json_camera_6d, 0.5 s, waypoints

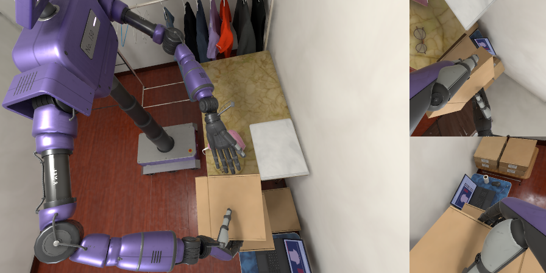R 162 503 1026, 52 -36 78, 32 92 21, 168, tips 26 -19 216, 36 178 219, 7 178 220, -22 183 213, -49 181 180. L 118 138 965, 4 81 -59, -40 -53 -75, 51, tips 97 -182 130, 47 -251 170, 7 -268 179, -31 -254 170, -70 -215 149. Camera 2111, -16 -40 -90
{"right": {"position": [0.162, 0.503, 1.026], "rotation": [0.791, -0.146, -0.594, 0.325, 0.923, 0.205], "gripper": 0.168, "thumb": [0.026, -0.019, 0.216], "index": [0.036, 0.178, 0.219], "middle": [0.007, 0.178, 0.220], "ring": [-0.022, 0.183, 0.213], "little": [-0.049, 0.181, 0.180]}, "left": {"position": [0.118, 0.138, 0.965], "rotation": [0.915, -0.266, -0.304, -0.402, -0.529, -0.747], "gripper": 0.051, "thumb": [0.097, -0.182, 0.130], "index": [0.047, -0.251, 0.170], "middle": [0.007, -0.268, 0.179], "ring": [-0.031, -0.254, 0.170], "little": [-0.070, -0.215, 0.149]}}

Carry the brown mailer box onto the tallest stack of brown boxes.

{"right": {"position": [0.163, 0.500, 1.033], "rotation": [0.792, -0.147, -0.593, 0.332, 0.918, 0.217], "gripper": 0.155, "thumb": [0.026, -0.018, 0.216], "index": [0.036, 0.165, 0.223], "middle": [0.008, 0.175, 0.220], "ring": [-0.022, 0.184, 0.213], "little": [-0.049, 0.181, 0.180]}, "left": {"position": [0.115, 0.146, 0.967], "rotation": [0.950, -0.259, -0.175, -0.301, -0.604, -0.738], "gripper": 0.036, "thumb": [0.097, -0.182, 0.130], "index": [0.047, -0.251, 0.170], "middle": [0.007, -0.260, 0.188], "ring": [-0.031, -0.254, 0.170], "little": [-0.070, -0.215, 0.149]}}
